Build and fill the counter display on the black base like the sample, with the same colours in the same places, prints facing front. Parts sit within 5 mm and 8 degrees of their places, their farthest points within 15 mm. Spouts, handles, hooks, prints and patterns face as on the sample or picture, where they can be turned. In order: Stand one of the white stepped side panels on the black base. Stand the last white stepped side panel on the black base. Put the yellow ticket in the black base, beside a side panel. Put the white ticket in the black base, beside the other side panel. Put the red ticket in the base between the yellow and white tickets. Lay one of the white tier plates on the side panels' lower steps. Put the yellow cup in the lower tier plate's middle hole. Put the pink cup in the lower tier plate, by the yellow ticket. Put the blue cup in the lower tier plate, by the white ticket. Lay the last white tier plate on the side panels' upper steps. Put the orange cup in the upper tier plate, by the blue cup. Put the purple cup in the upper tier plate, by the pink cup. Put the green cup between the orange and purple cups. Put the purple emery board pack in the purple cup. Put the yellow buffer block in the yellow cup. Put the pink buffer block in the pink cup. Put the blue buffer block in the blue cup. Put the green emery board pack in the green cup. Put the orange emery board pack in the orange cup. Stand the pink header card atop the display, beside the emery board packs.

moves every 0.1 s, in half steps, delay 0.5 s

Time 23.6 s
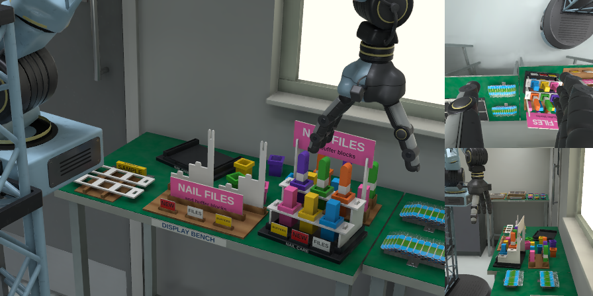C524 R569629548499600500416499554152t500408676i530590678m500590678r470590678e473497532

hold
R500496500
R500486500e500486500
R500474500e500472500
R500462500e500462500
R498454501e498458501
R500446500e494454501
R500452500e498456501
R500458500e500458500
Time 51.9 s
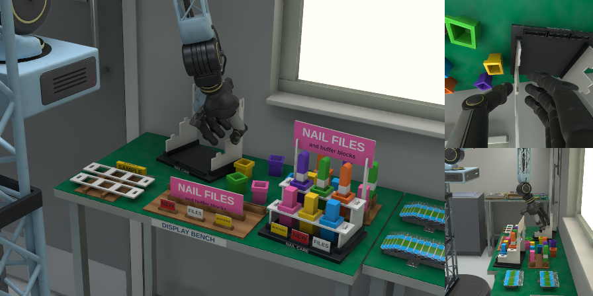C524 R507676674524588541423492563049t500465681i530543684m500537684r470543684e458504650

Rt500494498i500511491
R499496498t500501499m500496500
R499492498498502501500t500506500m500493500
R501484497497506503500t500510500m500490500
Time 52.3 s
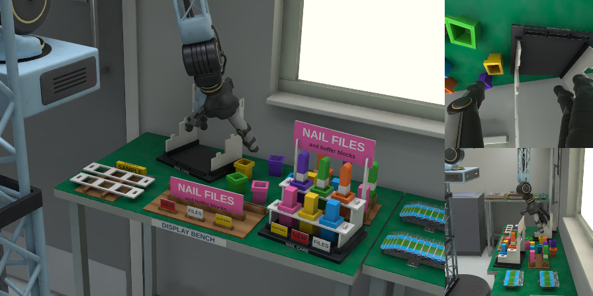C524 R507676674524588541423492563152t500413678i530613666m500588678r470618662e458504650

R501474497496510506500t500510500m500490500
R501464488493514510500t500510499m500490500
R500460480492518510500t500508499m500489500
R499462474492520510500t500507499m500489499
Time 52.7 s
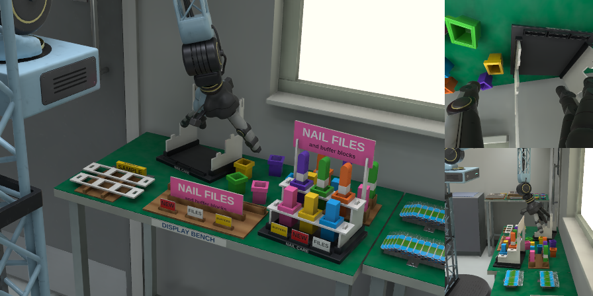C524 R507675674524588540423492564151t500411677i530624658m500585678r470625657e458503650

R499468468492520512500t500506500m500489500
R501474462495520513500t500507500m500489500
R501478458495520513500t500508500m500489500
R500482456493518514500t500508500m500488500
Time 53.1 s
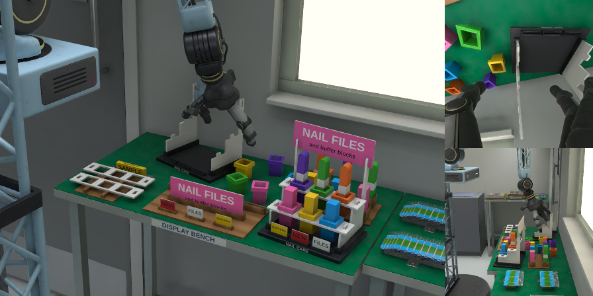C524 R507669671523591534431491572127t500423676i530624657m500573678r470625657e460494643

R499486454493518514500t500509500m500488500
R500488452495520513500t500509500m500488500
R500492452496520515500t500509500m500488500
R501494453496520515500t500509500m500488500
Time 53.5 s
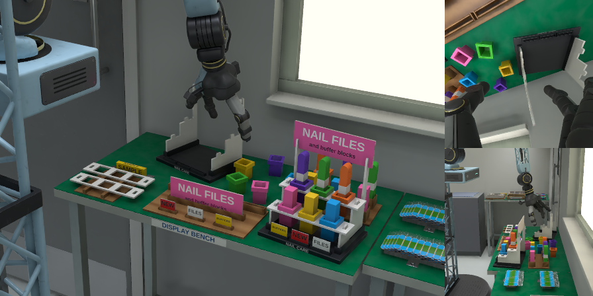C524 R507663663519595526444488582106t500430676i530624657m500559678r470625657e466485632

R504498450498520514500t500510500m500488500
R502500451498520514500t500509500m500488500
R500500452498520514500t500509500m500488500
R502502451498520514500t500510500m500488500
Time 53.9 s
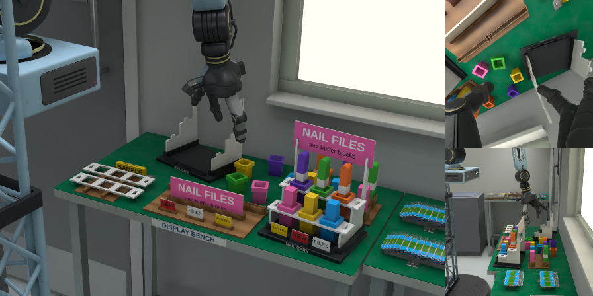C524 R506660653513597520458487590083t500439676i530624657m500545678r470625657e476481618

R502504451499520516500t500511500m500488500
R502506451500518515500t500512500m500489500
R504506450500518515500t500512500m500495500
R502506451500520515500t500513500m500496500
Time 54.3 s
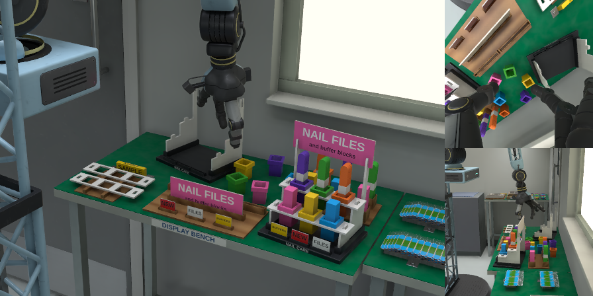C524 R506660641505598517475485596056t500450676i530624657m500529678r470625657e486480604

R502508451502520514500t500513500
R502510451502520514500t500513500
R500512452502520514500t500512500
R501512453502520514500t500507497i500498502m500490496r500498502
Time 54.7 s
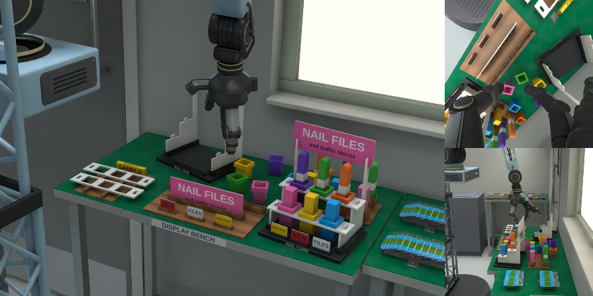C524 R506661632498599516489484598034t500461676i530624657m500519678r470625657e496482587

R500514452502520514500t500502500i500501500m500500499r500499500
R503518453504520514500t500503500m500502501
R502520455506518513500t500506499i500499501m500496499r500499501
R499522454506520513500t500501500i500500499m500502501r500503497
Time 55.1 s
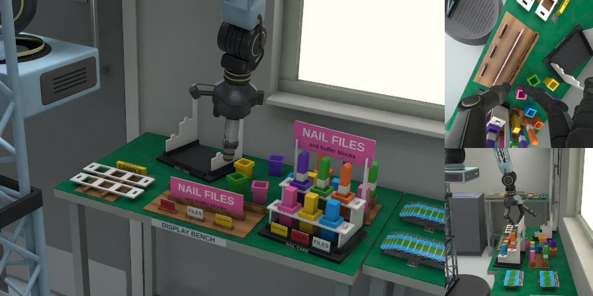C524 R507663622490598518506482598018t500476676i530624657m500517678r470625657e504486570

R500524456506520513500t500501500i500501499r500503497
R501528458506520513500i500502498r500504496
R501530462506520513500i500504496r500503497
R500532465506520513500r500503497
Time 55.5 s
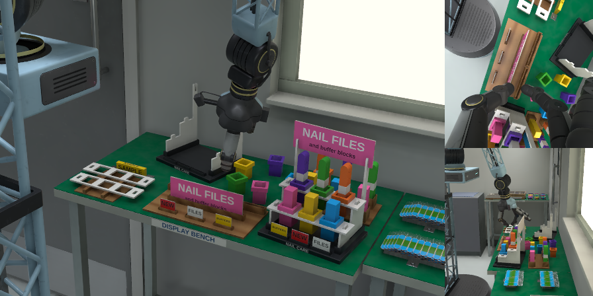C524 R507666612484596523522481596012t500480676i530624658m500515677r470620661e510492552

R499536470508518512500
R499536478507516510500
R500532485506514508500r500503497
R501524493504510505500r500503497
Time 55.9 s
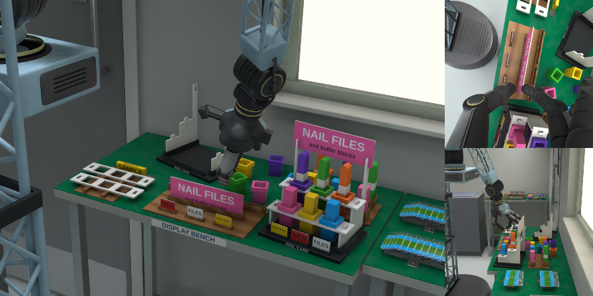C524 R506672603478593529538480590012t500481676i530622659m500516678r470620661e514502535

R498516496502506504500r500503497
R499508498501504502500
Rr500505496
Rr500506495
